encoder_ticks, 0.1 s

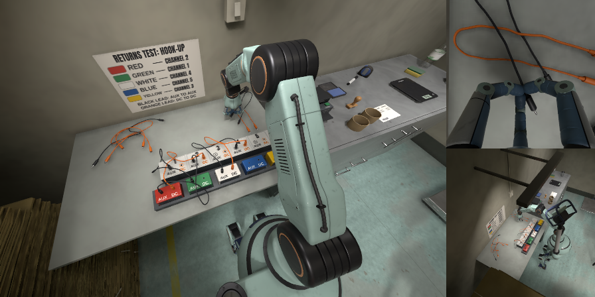R joints 2 40 80 -11 42 -163, 614 -58 900, 17 -14 -98, -96 19 -19, 1, tips 0 -2 133, 11 7 132, -9 5 130. Torso joints 268. Base. Camera 39 189 1503, 51 -17 -85, -31 -95 0
2072,2508,2957,1920,2525,196,1,0,-2,133,11,7,132,-9,5,130,268,0,0,2048

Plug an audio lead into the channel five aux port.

2072,2510,2955,1932,2537,199,0,0,5,127,0,-1,124,-3,2,127,268,0,0,2048
